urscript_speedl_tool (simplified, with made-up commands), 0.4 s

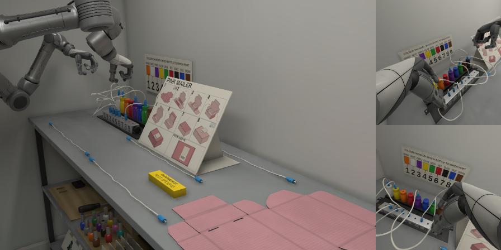R -294 272 1626, -16 93 32, 84 -5 55, 11, tips 17 31 122, 18 70 124, 7 47 80, -11 43 71. L -488 272 1863, 27 90 -34, -95 21 -21, 10, tips 17 -32 122, 18 -70 123, 7 -47 80, -11 -43 72. Base. Camera 1361, 0 28 96, 100 1 0

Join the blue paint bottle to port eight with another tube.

right: speedl(in_tool([-0.132, -0.172, -0.035, 0.02, -0.17, -0.01]), a=5)
right: rq_move(230)
right: set_thumb([0.000, 0.000, 0.000])
right: set_index([0.000, 0.000, 0.000])
right: set_middle([0.000, 0.000, 0.000])
right: set_ring([0.000, 0.000, 0.000])
left: speedl(in_tool([-0.006, 0.139, -0.016, 0.19, -0.11, 0.06]), a=5)
left: rq_move(230)
left: set_thumb([0.000, 0.000, 0.000])
left: set_index([0.000, 0.000, 0.000])
left: set_middle([0.000, 0.000, 0.000])
left: set_ring([0.000, 0.000, 0.000])
set_base([0.000, 0.000, 0.000])
